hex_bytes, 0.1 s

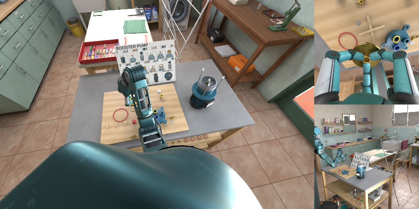R -140 547 381, -1 100 -1, 79 0 -62, 16, tips 0 -16 135, 14 8 136, -14 8 136. Base. Head 34 57. Camera 725, 0 84 54, 100 0 0

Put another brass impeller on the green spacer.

8B678A72F7F4807865FDA800800800800800800800800800800800800800800
